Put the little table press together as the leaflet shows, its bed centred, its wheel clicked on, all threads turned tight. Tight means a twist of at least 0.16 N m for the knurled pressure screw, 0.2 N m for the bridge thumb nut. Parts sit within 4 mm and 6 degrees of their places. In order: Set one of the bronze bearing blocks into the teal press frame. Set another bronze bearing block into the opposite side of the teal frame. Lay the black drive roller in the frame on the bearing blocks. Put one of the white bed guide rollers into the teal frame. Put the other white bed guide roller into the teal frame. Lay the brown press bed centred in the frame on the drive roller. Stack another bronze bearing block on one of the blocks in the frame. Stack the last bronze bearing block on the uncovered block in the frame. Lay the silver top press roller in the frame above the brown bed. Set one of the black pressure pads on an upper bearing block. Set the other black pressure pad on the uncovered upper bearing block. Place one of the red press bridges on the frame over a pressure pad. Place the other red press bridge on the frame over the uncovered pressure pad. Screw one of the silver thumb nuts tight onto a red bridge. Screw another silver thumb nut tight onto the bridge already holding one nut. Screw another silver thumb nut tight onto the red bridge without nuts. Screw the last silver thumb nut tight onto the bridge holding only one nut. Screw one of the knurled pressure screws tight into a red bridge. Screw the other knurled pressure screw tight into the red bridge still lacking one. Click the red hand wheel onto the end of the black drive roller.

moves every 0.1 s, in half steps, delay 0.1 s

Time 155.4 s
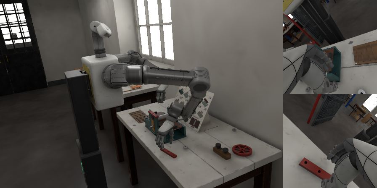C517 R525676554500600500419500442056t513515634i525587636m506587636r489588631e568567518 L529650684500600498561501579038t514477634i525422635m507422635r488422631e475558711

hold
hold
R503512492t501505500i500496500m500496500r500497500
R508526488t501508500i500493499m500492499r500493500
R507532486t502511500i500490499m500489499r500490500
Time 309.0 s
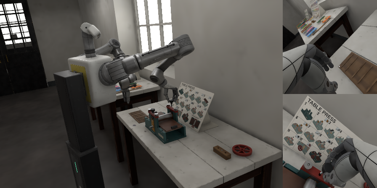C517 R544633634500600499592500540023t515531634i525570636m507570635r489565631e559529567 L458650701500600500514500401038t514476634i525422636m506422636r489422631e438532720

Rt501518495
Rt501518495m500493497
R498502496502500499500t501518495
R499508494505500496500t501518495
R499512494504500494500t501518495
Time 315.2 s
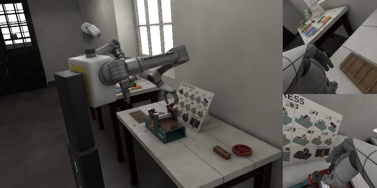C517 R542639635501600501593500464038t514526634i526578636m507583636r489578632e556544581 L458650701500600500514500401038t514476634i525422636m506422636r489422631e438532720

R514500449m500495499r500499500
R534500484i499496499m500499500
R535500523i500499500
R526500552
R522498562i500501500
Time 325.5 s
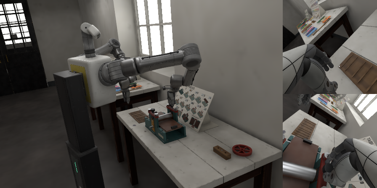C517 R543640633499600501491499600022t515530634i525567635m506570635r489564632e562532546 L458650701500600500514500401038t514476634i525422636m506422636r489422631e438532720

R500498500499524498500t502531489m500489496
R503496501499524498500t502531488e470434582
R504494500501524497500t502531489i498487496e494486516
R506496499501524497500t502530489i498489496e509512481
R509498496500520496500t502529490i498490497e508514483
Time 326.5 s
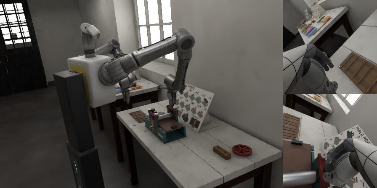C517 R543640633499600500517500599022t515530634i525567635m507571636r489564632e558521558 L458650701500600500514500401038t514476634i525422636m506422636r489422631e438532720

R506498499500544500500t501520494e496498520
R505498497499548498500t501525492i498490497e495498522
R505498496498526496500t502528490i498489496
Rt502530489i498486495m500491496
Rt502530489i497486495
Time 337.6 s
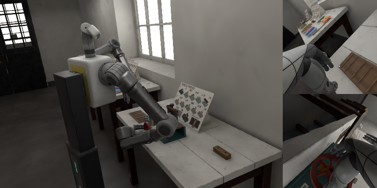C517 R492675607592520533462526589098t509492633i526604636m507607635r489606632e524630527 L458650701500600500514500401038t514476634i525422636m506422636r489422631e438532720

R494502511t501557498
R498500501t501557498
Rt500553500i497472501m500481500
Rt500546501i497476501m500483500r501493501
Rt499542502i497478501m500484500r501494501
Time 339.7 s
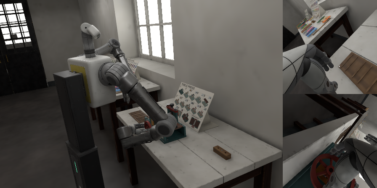C517 R495676611593516534463526589097t509492633i525604636m507607635r489605632e524630529 L458650701500600500514500401038t514476634i525422636m506422636r489422631e438532720

R503500505t501557498
R503502503t501557499
R506502499t501557499i497470500m500480500
R509500500t501557499
R510498502t501557499
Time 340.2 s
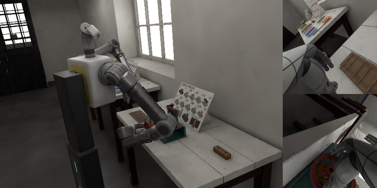C517 R495676612593516534463526589097t509491633i526604636m507607635r489605632e524630529 L458650701500600500514500401038t514476634i525422636m506422636r489422631e438532720

Rt501556499
Rt500556499r501492501
Rt500556499
Rt500556499
Rt500556499
R508498498t500556499
R506498495t500556499
Rt500556499
R506496499t500557498i497469500m500479499e508496507
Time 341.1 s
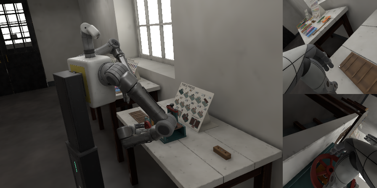C517 R495676612593516534463526589097t509492633i526604636m507607635r489606632e524630529 L458650701500600500514500401038t514476634i525422636m506422636r489422631e438532720

R505496502t500557498e507496510
R504496505t500557498
R504498505t500557498
R504500505t500557499i496469500
R504502505t500557499
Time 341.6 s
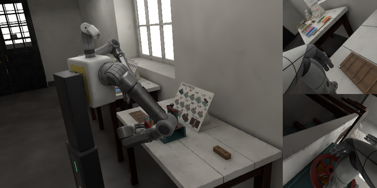C517 R495676612593516534463526589097t509491633i526603636m507606635r489605632e525630530 L458650701500600500514500401038t514476634i525422636m506422636r489422631e438532720

R505504502t500557499i496470500
R506502499t500556499m500480500
R508500498t500556499
R504496498t500555499
Rt500556499
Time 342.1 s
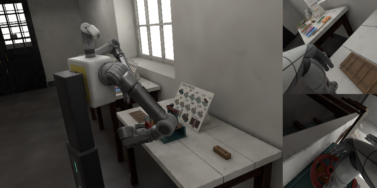C517 R496676612593516534463526589097t509491633i526603636m507606635r489605632e525630530 L458650701500600500514500401038t514476634i525422636m506422636r489422631e438532720

R499496498t500557499m500480499
Rt500557498
Rt500557498
Rt500557498
Rt500558498i496469499m500479499
Rt500558498
R500498500t499549501i497473501m500482500r501493501
R505496502t499543502i497477501m500483500r501494501
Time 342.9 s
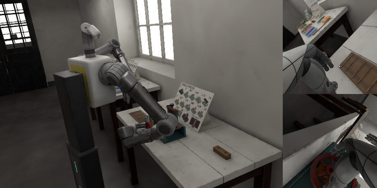C517 R496676612593516534463526589097t509491633i526604636m507607635r489605632e525629530 L458650701500600500514500401038t514476634i525422636m506422636r489422631e438532720

R513496505t498539502i497479501m500485500
R516498506t498537503i497479501r501495500
R516498506t499544502i496475501m500483500r501494501
R514498507t500556499i496469500m500479499r501492501
R516496506t500557499i496469500
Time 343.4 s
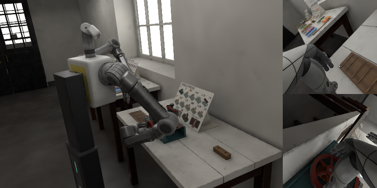C517 R500676614593516534463526589098t509491633i526604636m507607635r489606632e527628530 L458650701500600500514500401038t514476634i525422636m506422636r489422631e438532720

R521496508t500557499
R527498510t503561497i497469500m499481499r499494500
R527498512t503561498
R529498511t503561498i497469500r500493501
Rt503560498r500492501
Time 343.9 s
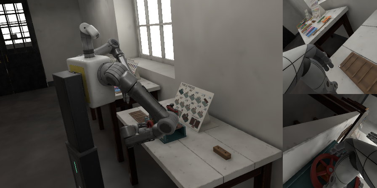C517 R500676614593516534462526589097t509491633i526604636m507607635r489606631e528627530 L457650701500600500514500401038t514476634i525422636m506422636r489422631e438532720

Rt503559498i497470500
R519496507t503559498e510492508
R510496502t503559498e506496508
R502496499t503558498m499481500
R496496495t503558498
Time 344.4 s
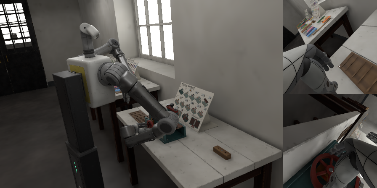C517 R500676614593516534463526589097t509492633i527604636m507607635r489606631e528628530 L458650701500600500514500401038t514476634i525422636m506422636r489422631e438532720

R491496495t503558498
R488498492t503559498
Rt502552500i497473501m499482500r500493501
R489496496t501546501i497476501m500484500r501494501
Rt501543502i497478501m500485500
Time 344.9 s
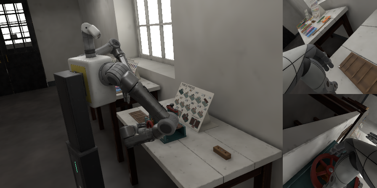C517 R499676613593516534463526589097t509492634i527604636m507607635r488606632e527628530 L458650701500600500514500401038t514476634i525422636m506422636r489422631e438532720

Rt501541502r501495500
R492498497t500530503i498484501m499489500r500496500
Rt500510502i499494501m500496500r500499500
R491498495503500501500t500499500i500501500m500501500r500500501
Rr500501500
hold
Rt500499500i500500501m500501500r500501500
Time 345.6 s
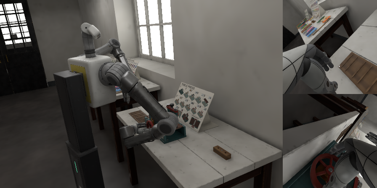C517 R498676613593516534463525589102t509490633i527607635m507609635r488608632e526629530 L458650701500600500514500401038t514476634i525422636m506422636r489422631e438532720

R495498498t500498499i500502500m500503500r500503500
R481498491t499494497i499509498m500508498r500508498
R463496482t499491495i498512495m500510496r500511496
R444492473499500498500t499490494i498513493m499511494r500513494e471522498
R433486469t499492496i499509494e463526497
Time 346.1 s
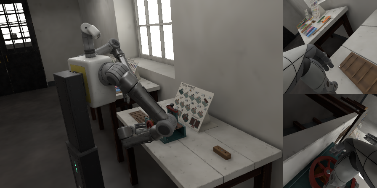C517 R493675610593516534463525589104t508482629i526617633m507618632r488617629e522632529 L458650701500600500514500401038t514476634i525422636m506422636r489422631e438532720

R437486474t500496498i500506495e463524495
R452488478t500499499i500502498e469520495
R473494488t500501499e483510497
R491498495e496502500
hold
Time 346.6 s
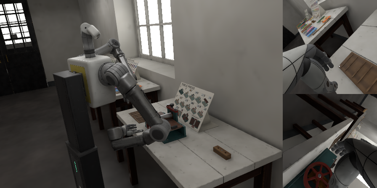C517 R480673605593516534463526589104t507478627i525623628m506624629r488624625e515636528 L458650701500600500514500401038t514476634i525422636m506422636r489422631e438532720

hold
hold
hold
hold
hold
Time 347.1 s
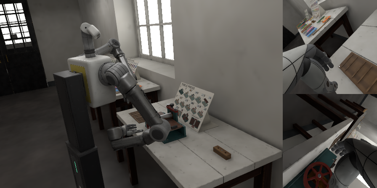C517 R480673605593516534463526589104t508479627i525623628m506624629r488624625e515636528 L458650701500600500514500401038t514476634i525422636m506422636r489422631e438532720

hold
hold
hold
hold
hold
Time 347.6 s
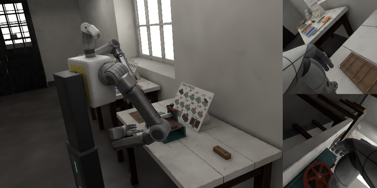C517 R481673605593516534463526589104t508479627i525623628m506624629r488624625e515636528 L458650701500600500514500401038t514476634i525422636m506422636r489422631e438532720

done
